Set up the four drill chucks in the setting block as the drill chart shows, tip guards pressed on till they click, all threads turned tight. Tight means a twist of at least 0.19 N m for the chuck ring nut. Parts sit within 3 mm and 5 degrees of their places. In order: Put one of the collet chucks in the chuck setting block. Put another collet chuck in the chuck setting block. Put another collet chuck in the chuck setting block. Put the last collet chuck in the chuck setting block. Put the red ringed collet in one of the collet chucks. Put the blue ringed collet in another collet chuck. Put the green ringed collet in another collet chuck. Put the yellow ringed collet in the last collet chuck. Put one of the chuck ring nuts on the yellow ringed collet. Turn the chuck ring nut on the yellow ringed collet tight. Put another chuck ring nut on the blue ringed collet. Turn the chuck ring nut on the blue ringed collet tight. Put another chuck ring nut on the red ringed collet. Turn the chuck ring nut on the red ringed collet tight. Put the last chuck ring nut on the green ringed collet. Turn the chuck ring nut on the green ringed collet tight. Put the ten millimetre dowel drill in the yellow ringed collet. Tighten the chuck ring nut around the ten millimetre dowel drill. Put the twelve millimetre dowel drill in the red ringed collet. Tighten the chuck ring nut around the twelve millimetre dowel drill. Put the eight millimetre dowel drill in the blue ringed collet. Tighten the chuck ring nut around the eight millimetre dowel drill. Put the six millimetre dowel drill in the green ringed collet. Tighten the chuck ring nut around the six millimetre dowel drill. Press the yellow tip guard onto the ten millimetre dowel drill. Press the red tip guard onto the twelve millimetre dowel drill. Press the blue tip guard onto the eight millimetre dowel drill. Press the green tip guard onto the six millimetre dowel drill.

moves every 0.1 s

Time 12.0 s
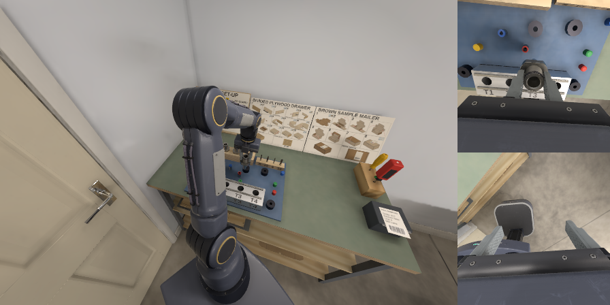C545 R630602233500600500559500420110e573536178 L524640373500600500595500468032e488540317 E554545

L487498448
L489505455
L490513463
L494516478
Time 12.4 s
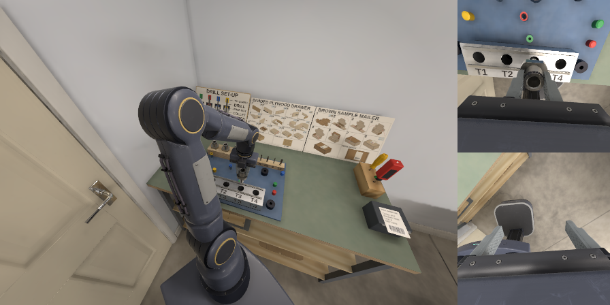C545 R630602233500600500559500420110e574537179 L519643354500600500595500468032e478537307 E554545

L497515491
L499510498
L499505500
hold
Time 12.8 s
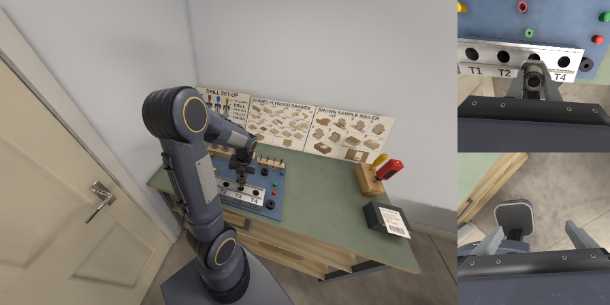C545 R630602233500600500559500420110e574537178 L519648352500600500595500468032e480537309 E554545

hold
hold
L501503500
L501510500500501500500
